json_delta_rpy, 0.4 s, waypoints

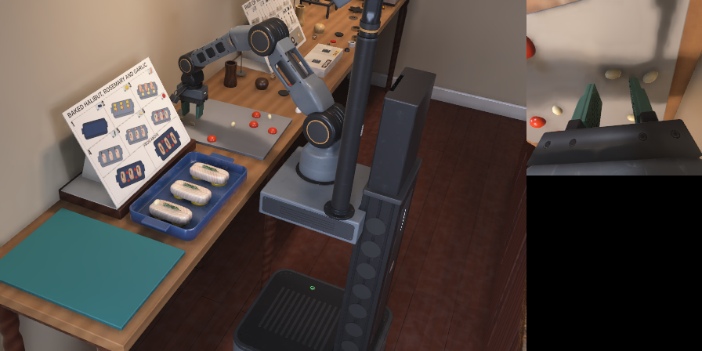R 575 -83 939, 0 0 -100, 100 7 0, 41. Base. Camera -406 1572 1993, 32 -76 -56, -90 -43 6

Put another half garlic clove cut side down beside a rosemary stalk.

{"arm": {"position": {"x": -1.0, "y": 2.3, "z": -34.0}, "rotation": {"roll": 0.0, "pitch": 0.0, "yaw": 0.8}}}
